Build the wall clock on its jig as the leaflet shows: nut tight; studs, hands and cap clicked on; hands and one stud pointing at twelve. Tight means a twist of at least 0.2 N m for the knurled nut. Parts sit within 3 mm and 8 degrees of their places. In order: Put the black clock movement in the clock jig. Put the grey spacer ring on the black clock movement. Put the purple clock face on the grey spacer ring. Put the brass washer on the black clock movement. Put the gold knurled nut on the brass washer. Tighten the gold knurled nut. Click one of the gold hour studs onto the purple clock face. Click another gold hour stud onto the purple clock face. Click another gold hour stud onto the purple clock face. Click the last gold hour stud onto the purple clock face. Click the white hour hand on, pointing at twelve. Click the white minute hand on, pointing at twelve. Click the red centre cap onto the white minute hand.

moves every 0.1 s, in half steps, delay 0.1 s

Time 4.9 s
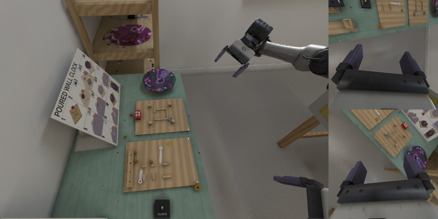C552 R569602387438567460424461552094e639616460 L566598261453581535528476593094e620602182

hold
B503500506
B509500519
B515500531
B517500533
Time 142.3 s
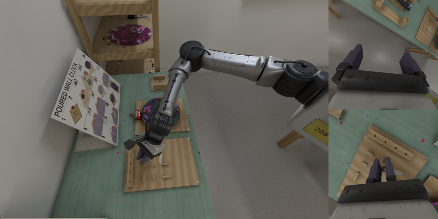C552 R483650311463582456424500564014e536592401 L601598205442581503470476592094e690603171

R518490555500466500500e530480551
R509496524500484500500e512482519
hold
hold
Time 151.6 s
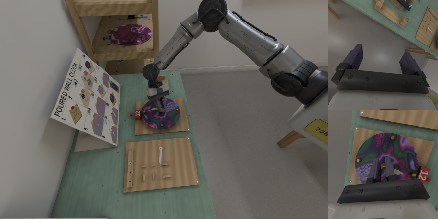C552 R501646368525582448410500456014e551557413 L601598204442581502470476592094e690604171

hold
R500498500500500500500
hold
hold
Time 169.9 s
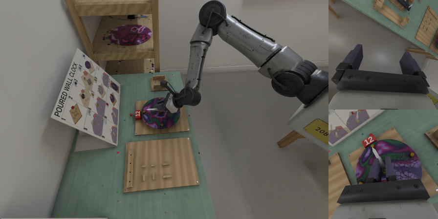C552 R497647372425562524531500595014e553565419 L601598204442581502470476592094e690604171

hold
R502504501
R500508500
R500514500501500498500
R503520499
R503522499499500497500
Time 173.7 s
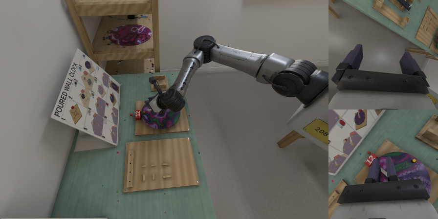C552 R484643374441563551566500575018e553606420 L601598204442581502470476592094e690604171

R469510500501526503500
R455516505502538501500
R444520504502550501500
R439522501503554502500
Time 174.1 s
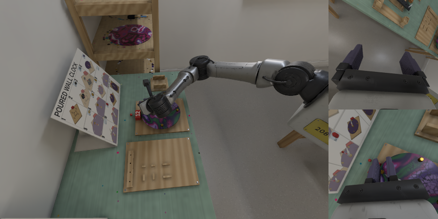C552 R475646375458562566584499554018e548623406 L601598204442581502470476592094e690604171

R442522500503554502500
R446522500503550502500e452506406
R452518502503544502500e454484417
R463510503501534503500
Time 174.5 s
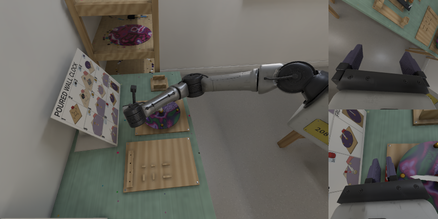C552 R463651375486560579598499519018e537626384 L601598204442581502470476592094e690604171

R476508502501522503500
hold
hold
R498498503500500500500
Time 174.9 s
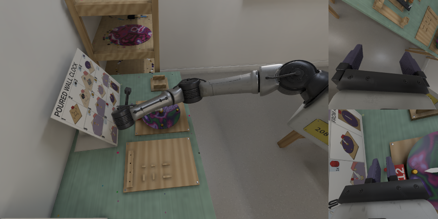C552 R460652375493560580600500509018e535625378 L601598204442581502470476592094e690604171

hold
R498500499
R500506500
R502516501
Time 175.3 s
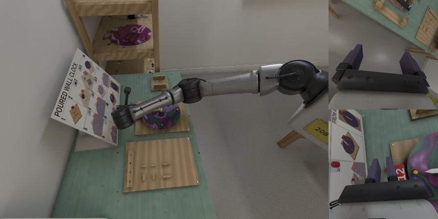C552 R460653375493560580600500509018e534625377 L601598204442581502470476592094e690604171

R499528502
R497538501499500502500
R499538502
R500530500
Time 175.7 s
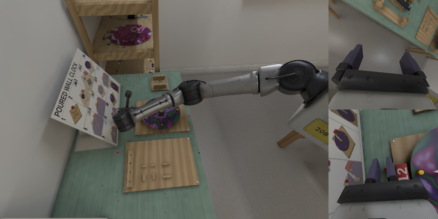C552 R459659376493560579600500509018e535627376 L601598204442581502470476592094e690604171

R500518500
hold
hold
R500500500502500501482
hold
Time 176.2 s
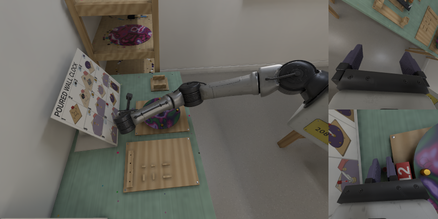C552 R459662376493560580600500509018e536628375 L601598204442581502470476592094e690604171

R500500500500500500500
hold
hold
hold
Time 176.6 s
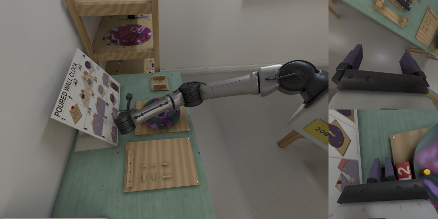C552 R459662376493560580600501509011e536628375 L601598204442581502470476592094e690604171

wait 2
R500482500
R502464501500498500500
R507450500500494500500
R516446500500486500500
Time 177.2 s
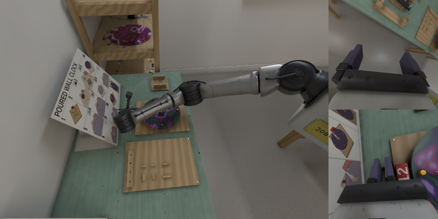C552 R460656376492560580599501510011e536626379 L601598204442581502470476592094e690604171

R531450500500474500500e515470579
R547460500501462498500e526462600
R560474501501452498500e538460607
R569482497498444499500
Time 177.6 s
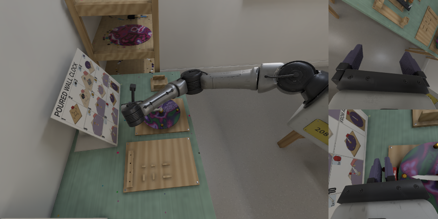C552 R467646375473559576594501533011e541619399 L601598204442581502470476592094e690604171

R575486496498440499500
R576486494501440498500
R572486492501442498500
R569488490499444497500
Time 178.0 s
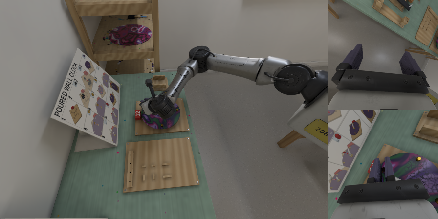C552 R483643374443559557571500571011e551597420 L601598204442581503470476592094e690604171

R562498490498450496500
R551506493499462497500
R533510496499476497500
R518512497498486499500
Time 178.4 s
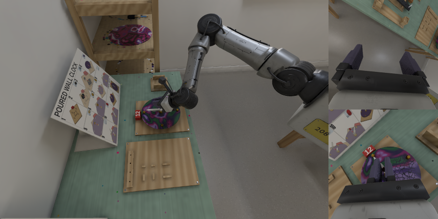C552 R496642373428559535544500590011e555574423 L601598204442581502470476592094e690604171

R507508500498494499500
hold
hold
hold
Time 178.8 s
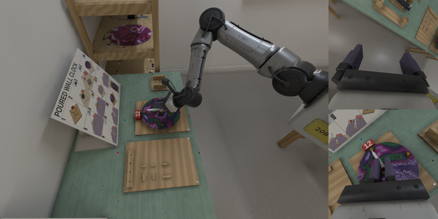C552 R497644373427560532540500592011e555572423 L601598204442581502470476592094e690604171

hold
R497502501
R497506501502498501500
R498508499
R500508500
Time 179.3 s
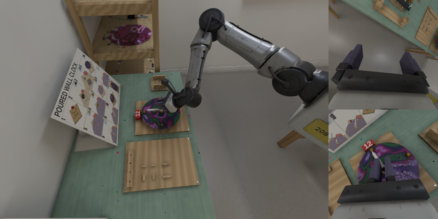C552 R497645373426560532539499592011e555573423 L601598204442581502470476592094e690604171

R500508500
hold
hold
hold
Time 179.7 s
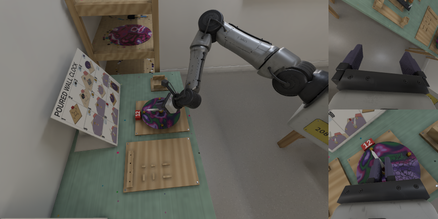C552 R497646373426560532539500592011e555574423 L601598204442581502470476592094e690604171

R500504500
R500508500
R502512501
R502516501
hold
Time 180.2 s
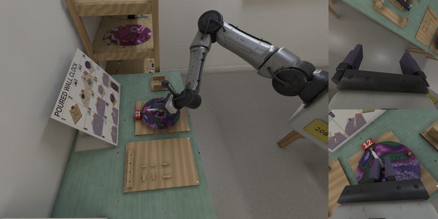C552 R497646373426559532539500592011e554575423 L601598204441581502470476592094e690604171

hold
R501510503
R501506503
R501502503
R501498503
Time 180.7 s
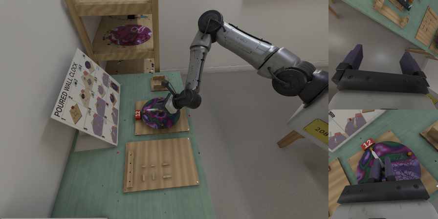C552 R497646373426560532539500592011e555574423 L601598204442581502470476592094e690604171

R499496502
hold
hold
R500498500
hold
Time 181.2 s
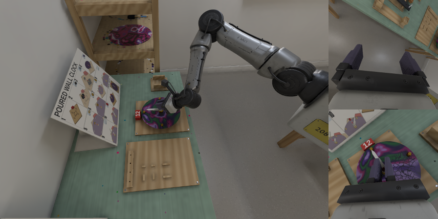C552 R497646373426560532539500592011e555574423 L601598204442581502470476592094e690604171

hold
hold
R500500500
R500500500500500500515
R500500500
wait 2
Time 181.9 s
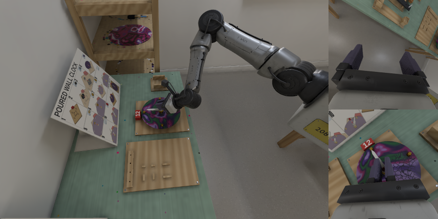C552 R497646373426560532539500592013e555574423 L601598204442581502470476592094e690604171

hold
hold
hold
hold
R500488500
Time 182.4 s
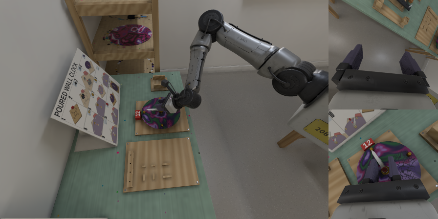C552 R497646373426560532539500592026e555574423 L601598204442581502470476592094e690604171

R500474500
R502458501
R504446500500500500534
R511434497
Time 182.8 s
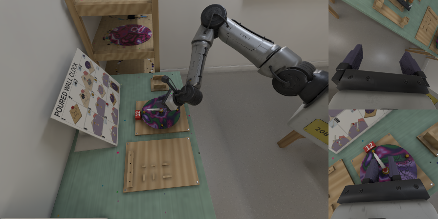C552 R498635373426560532539500592026e557566423 L601598204442581502470476592094e690604171

R518428497
R523426497
R525430497e535448504
R521444496
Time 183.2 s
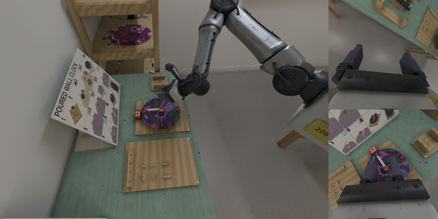C552 R502621372426560532539500592042e563553423 L601598204442581502470476592094e690604171

R515462498
R507480500
hold
R500498500
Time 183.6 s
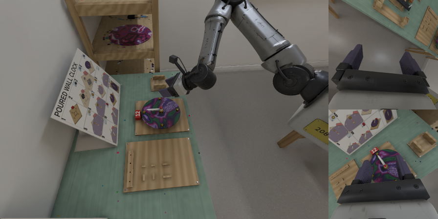C552 R504616372427560532539500592060e566549423 L601598204442581502470476592094e690604171

hold
hold
hold
hold
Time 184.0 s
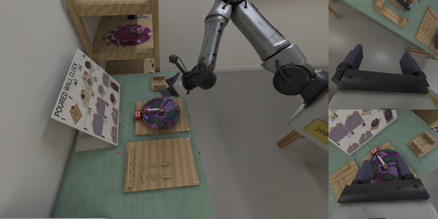C552 R504616372426560532539500592060e567549423 L601598204442581502470476592094e690604171

hold
hold
hold
hold
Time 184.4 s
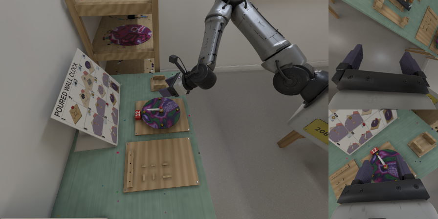C552 R504616372426560532539500592060e566549423 L601598204442581502470476592094e690604171

done
